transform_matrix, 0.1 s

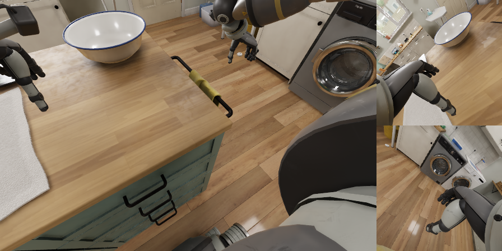R 629 -485 896, 0 0 -100, -14 -99 0, 60, tips 12 3 104, 18 76 106, 3 76 105, -11 76 102, -23 76 91. L 593 71 1042, 0 0 -100, -100 0 0, 81, tips 13 10 103, 18 -89 104, 3 -90 105, -11 -90 102, -24 -88 86. Camera 254 -38 1250, 49 -30 -82, -52 -85 0
right matrix: 0.989 -0.145 0.002 0.629 -0.145 -0.989 0.003 -0.485 0.002 -0.004 -1.000 0.896; gripper: 0.060; thumb: 0.012 0.003 0.104; index: 0.018 0.076 0.106; middle: 0.003 0.076 0.105; ring: -0.011 0.076 0.102; little: -0.023 0.076 0.091
left matrix: 0.001 -1.000 0.000 0.593 -1.000 -0.001 -0.001 0.071 0.001 0.000 -1.000 1.042; gripper: 0.081; thumb: 0.013 0.010 0.103; index: 0.018 -0.089 0.104; middle: 0.003 -0.090 0.105; ring: -0.011 -0.090 0.102; little: -0.024 -0.088 0.086

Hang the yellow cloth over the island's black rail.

right matrix: 0.989 -0.146 -0.001 0.626 -0.146 -0.989 0.002 -0.489 -0.001 -0.001 -1.000 0.900; gripper: 0.062; thumb: 0.013 0.002 0.104; index: 0.018 0.077 0.106; middle: 0.003 0.077 0.105; ring: -0.011 0.077 0.102; little: -0.023 0.079 0.091
left matrix: 0.001 -1.000 0.000 0.593 -1.000 -0.001 -0.001 0.071 0.001 0.000 -1.000 1.041
